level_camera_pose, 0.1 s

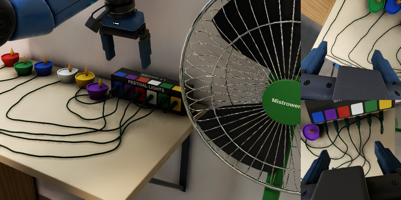R -50 337 865, 10 98 19, 87 0 -49, 94. L -490 277 1047, 0 100 0, 100 0 -8, 94. Base. Camera 505, 1 46 89, 100 -2 0
R488584466510598519587500451094 L377569512500600500600500492094 B500500500

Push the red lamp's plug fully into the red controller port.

done
